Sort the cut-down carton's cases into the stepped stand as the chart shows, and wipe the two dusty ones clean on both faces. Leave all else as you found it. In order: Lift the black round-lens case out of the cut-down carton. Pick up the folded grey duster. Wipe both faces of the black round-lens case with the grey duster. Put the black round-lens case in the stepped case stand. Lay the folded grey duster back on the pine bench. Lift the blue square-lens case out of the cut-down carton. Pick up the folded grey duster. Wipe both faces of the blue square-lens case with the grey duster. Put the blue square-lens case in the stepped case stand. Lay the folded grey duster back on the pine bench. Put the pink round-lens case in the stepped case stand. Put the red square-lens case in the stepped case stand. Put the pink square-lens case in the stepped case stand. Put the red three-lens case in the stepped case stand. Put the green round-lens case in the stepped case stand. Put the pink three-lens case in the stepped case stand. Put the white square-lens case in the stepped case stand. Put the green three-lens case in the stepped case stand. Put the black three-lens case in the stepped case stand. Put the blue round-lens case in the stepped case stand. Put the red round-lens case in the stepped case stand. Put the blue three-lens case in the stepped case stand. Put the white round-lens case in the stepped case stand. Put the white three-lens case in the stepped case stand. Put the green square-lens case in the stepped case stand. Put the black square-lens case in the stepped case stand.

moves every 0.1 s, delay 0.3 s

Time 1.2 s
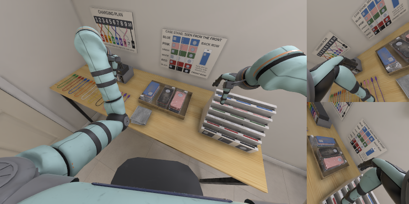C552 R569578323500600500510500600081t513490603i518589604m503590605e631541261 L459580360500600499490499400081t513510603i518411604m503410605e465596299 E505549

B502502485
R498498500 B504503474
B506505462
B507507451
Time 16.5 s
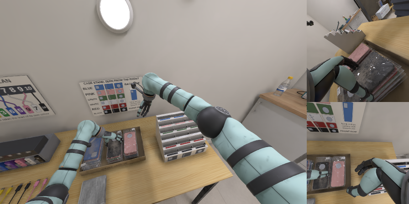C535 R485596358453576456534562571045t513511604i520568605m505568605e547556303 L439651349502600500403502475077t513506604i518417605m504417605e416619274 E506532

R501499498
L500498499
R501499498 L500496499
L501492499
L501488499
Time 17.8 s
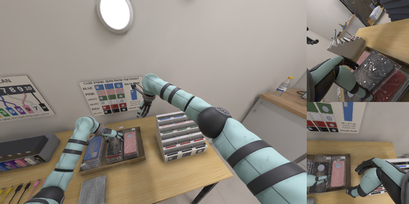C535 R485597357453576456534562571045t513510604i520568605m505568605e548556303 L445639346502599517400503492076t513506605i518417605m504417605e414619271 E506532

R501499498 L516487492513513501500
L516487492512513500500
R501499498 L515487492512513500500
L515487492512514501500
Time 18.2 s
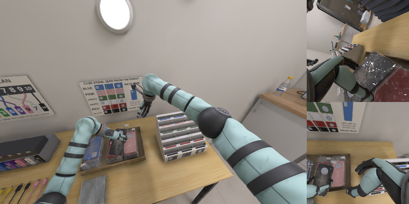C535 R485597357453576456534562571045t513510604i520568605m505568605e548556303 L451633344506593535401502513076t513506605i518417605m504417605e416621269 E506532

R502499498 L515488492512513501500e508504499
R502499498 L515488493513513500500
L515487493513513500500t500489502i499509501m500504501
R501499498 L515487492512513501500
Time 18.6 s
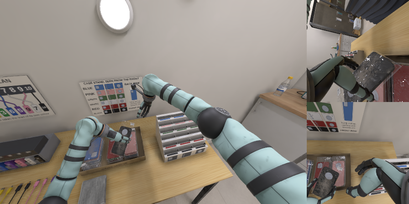C535 R485598357453576456534562571045t513510604i520568605m505568605e548556303 L458628341514586550405496532076t513506605i518417605m504417605e418623267 E506532

L515488493511513501500
R501499498 L513489494511511500500
L510491495509509500500
R502499498 L507494496505506500500e506502501
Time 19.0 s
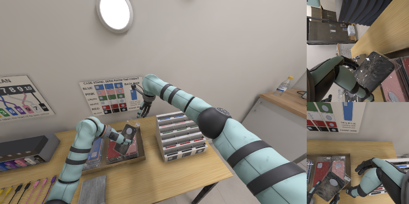C535 R485598357453576456534562571045t513510604i520568605m505568605e548557303 L465623339524575561414488549076t513506604i517418605m504417605e420624267 E506532

L504496497502503500500
R501499498 L502497498501501500500
L501498499
hold
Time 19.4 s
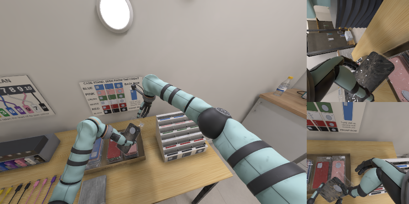C535 R485598357453576456534562571045t513510604i520568605m505568605e548557303 L468620338530569565419483556076t513506604i517418605m503417606e422625266 E506532

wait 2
R502498498
R503497497
hold
Lt499488502i500508501
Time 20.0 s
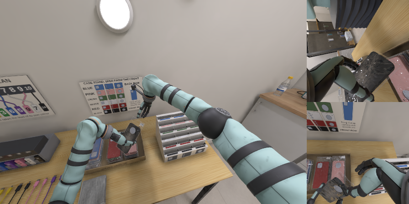C535 R485598357453576456534562571045t513510604i520568605m505568605e548557303 L468620338531569565419483556076t513506604i517418605m503417606e422625266 E506532

R501498498
hold
Rt500501500i500499500m500499500
R500501498499500501500t500505500i500495500m500495500
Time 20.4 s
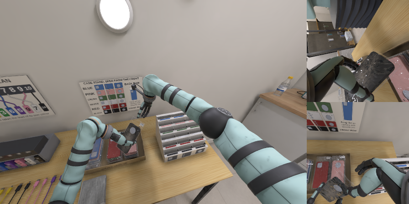C535 R486598357453576456534562571046t513510604i520568605m505568605e549557303 L468620338531569565419483556076t512506604i518418605m504417606e422625266 E506532

R498506497497499501500
R494512494497499501500t500505500i500495500m500495500
R490517489498499501500t500504500i500496500m500495500
R488518486t500504500i500496500m500495500
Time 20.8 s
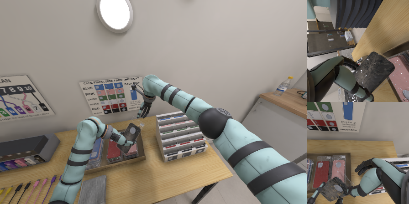C535 R485599356452575454533564570039t513514604i520565605m505565605e547557303 L468620338531569565419483556076t512506604i518418605m504417606e422625266 E506532

R487517484t500504500i500496500m500495500
R490513486t500504500i500496500m500495500
R493509489t500504500i500496500m500495500
R497504494t500504500i500496500m500495500
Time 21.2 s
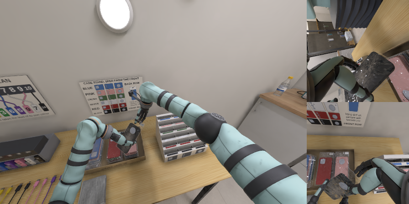C535 R479607351452573452532566569029t513518605i520560605m505559605e546563302 L468620338531569565419483556076t512506604i518418605m504417606e422625266 E506532

R500500497t500505500i500496500m500495500
Rt500505500i500496500m500495500
Rt500505500i500496500m500495500
Rt499505500i500496500m500495500
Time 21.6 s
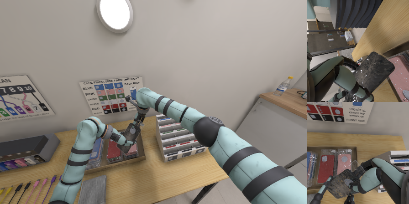C535 R477610349452573452532566569018t513523605i520555605m505553605e546565302 L468620338531569565419483556076t512506604i518418605m504417606e422625266 E506532

Rt499505500i500496500m500495500
Rt499500500i500496500m500499500
Ri500495500m500500499 Lt501489502
Rt500500499i500495500
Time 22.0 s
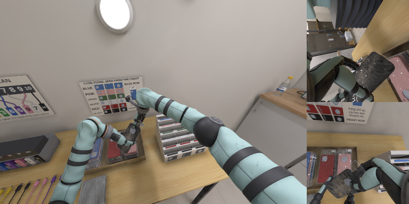C535 R477610349452573452532566569009t513527605i520550605m505548606e546565302 L468620338531569565419483556076t512506604i518418605m504417606e422625266 E506532

Rt501508498i500499499m500496498
Rt501516495i499496498m500493497 Lt501490502i499507501
Rt502522492i498493496m499490496 Lt500495501i500503501m500501500
Ri498491496 Lt500501500i500499500m500499500
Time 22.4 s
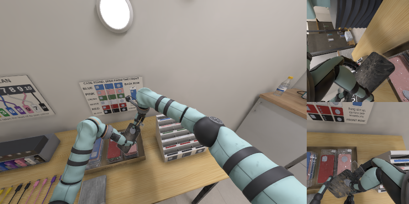C535 R477610349452573452532566569009t513526605i520547606m505548605e546565302 L468620338531569565419483556076t512506604i518418605m504417606e422625266 E506532

Rm499490495 Lm500499500
Lt500502500i500499500m500498500
Ri498492497 Lt500502499i500498500m500497500
Lt500503499i500496500m500496500
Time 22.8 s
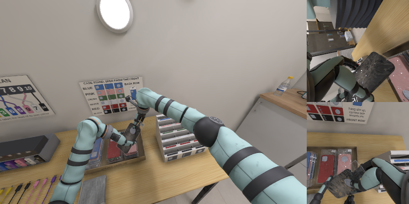C535 R477610349452573452532566569006t513529604i520547605m505547605e546565302 L468620338531569565419483556078t512508604i518417605m504417605e422625266 E506532

Lt500508496i500490496m500491497
Lt500507497m500492497
Lt500504498
hold
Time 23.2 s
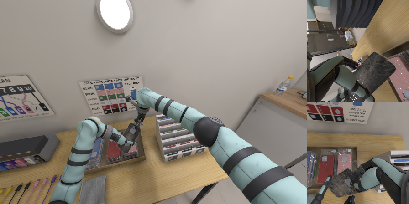C535 R477610349452573452532566569006t513529604i519548605m505547605e546565302 L468620338531569565419483556081t512512603i518411604m504411605e422625266 E506532

hold
hold
L500496496
L498492492
R501499497 L493488484499499500500
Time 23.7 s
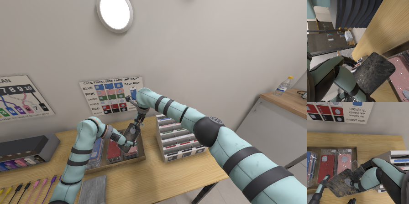C535 R477610349452573452532566569006t513529604i519548605m505547605e546565302 L468620338531569565419483556081t512516601i518406601m503406603e422625266 E506532

R501501495 L487486476496497501500
R501504491499501500500 L483494472492495501500e475494486
R500507487498502499500 L481506473488492501500e479497479
R501511482497502499500 L480514474486490502500e481497477
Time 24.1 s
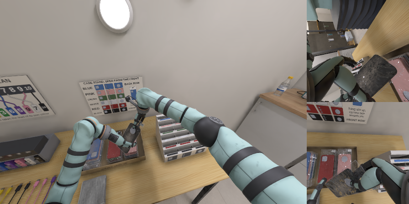C535 R477611348452573452532566569006t513529604i519548605m505547605e547565302 L465617333529570565418483555081t512516601i518406601m503406603e415623264 E506532

R501514479497503499500 L480516475486490502500e481497476
R501517476496503498500 L480517475485490502500e483496475
R501519474496503498500 L479518475485490502500e485495475
R500519474496503498500 L479520475486490502500e487495473
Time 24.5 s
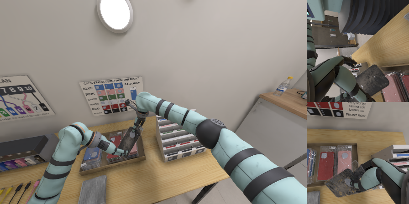C535 R477615342452573451534567566006t513529604i519548605m505547605e551569302 L456621321520581555412491546081t512516601i518406601m503406603e407622253 E506532

R500521475496503498500 L479522475486490502500e489496473
R501521476496503498500t501519493m499490495 L479522476485490502500e491496474
R501522476496503498500 L480524476485490502500e494496475
R501521478496503498500 L480527476486490502500e496496474
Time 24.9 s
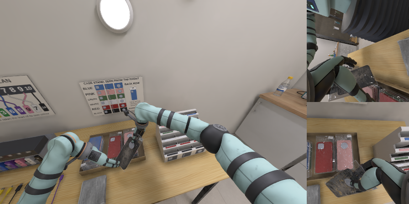C535 R477624332451571450540570560006t513529604i519548605m505547605e554575301 L446630310511592538406497533081t512516601i518406601m503406603e401620241 E506532

R501520480497503499500 L479529476486490503500e498497475
R500518482498502499500 L480528477487491503500e500497479
R500514486498501499500 L483526480488492502500e501498483
R501509490 L487519484491494501500e502499488
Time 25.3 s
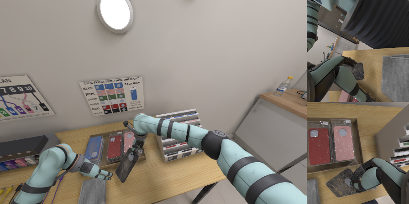C535 R477635322451570448545571554006t513529604i519548605m505547605e556581299 L436643299504598518402501518081t512516601i518406601m503406603e399619229 E506532

R501505494499501500500 L492512490494496501500
R501502497 L497505495497498501500
L500501498499499501500
hold
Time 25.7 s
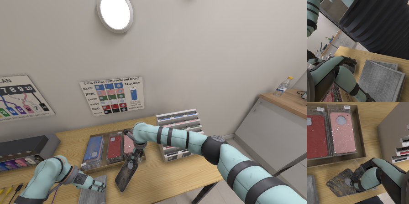C535 R476641317451569447546572551006t513529604i519548605m505547605e556584298 L429654291501600502400501507081t512516601i518406601m503406603e400618223 E506532

L501498499
hold
hold
hold
